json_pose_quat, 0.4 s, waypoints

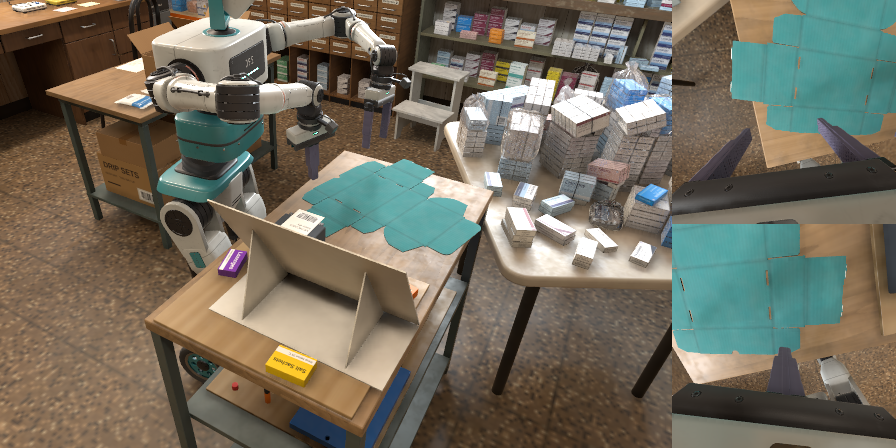R 361 -55 81, 0 14 -99, -58 -81 -11, 0. L 475 200 101, 0 -14 -99, -18 -97 14, 122. Base. Camera 819 -1245 811, -25 78 -58, 94 33 3
{"right": {"position": [0.361, -0.055, 0.081], "rotation": [0.066, -0.951, 0.302, 0.020], "gripper": 0.000}, "left": {"position": [0.475, 0.200, 0.101], "rotation": [0.069, 0.994, -0.089, 0.007], "gripper": 0.122}, "base": [0.000, 0.000, 0.000]}

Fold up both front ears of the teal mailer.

{"right": {"position": [0.362, -0.053, 0.051], "rotation": [0.066, -0.952, 0.297, 0.021]}, "left": {"position": [0.475, 0.199, 0.050], "rotation": [0.068, 0.994, -0.090, 0.009], "gripper": 0.048}}
